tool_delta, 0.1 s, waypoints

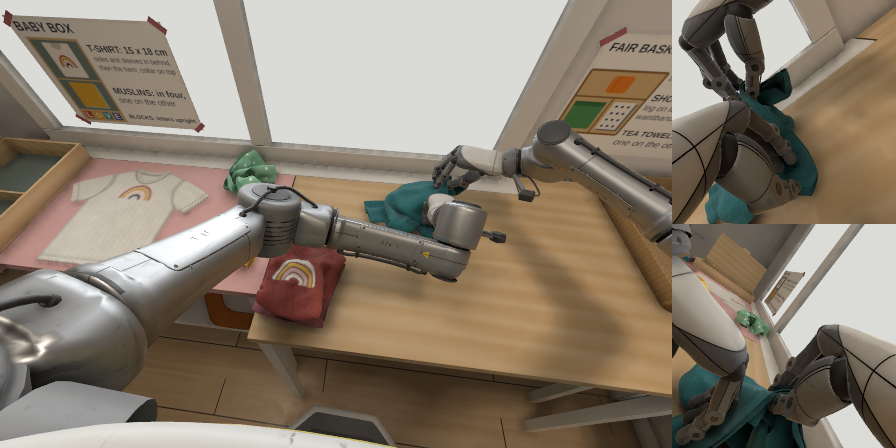R 266 532 550, -42 88 20, -80 -47 38, 0, tips 17 40 135, 25 55 136, 10 58 137, -11 52 132. L 255 603 462, 2 99 15, -13 15 -98, 18, tips 16 -33 134, 25 -68 136, 5 -67 136, -11 -67 131. Base. Head 9 52. Camera 1484, 0 79 62, 100 0 0

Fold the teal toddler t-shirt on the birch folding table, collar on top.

R500500500500500500499t507547474i492473486m496484491r500499499 L502497506506500500501t500501500i500500500m501500499r500500500 B501499500 E502500
